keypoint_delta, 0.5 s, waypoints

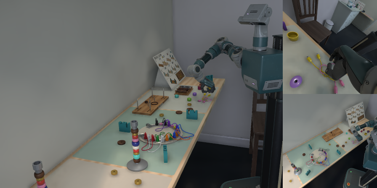R 430 663 1910, 0 98 20, 100 2 -7, 1, tips 18 35 105, 19 58 107, 6 43 73, -10 40 65, -21 39 59. Base. Camera 699, -2 32 95, 100 6 0

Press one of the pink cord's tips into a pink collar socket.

R500538502495498507504498508t500498501i499503501m500500501r500500502l500500501
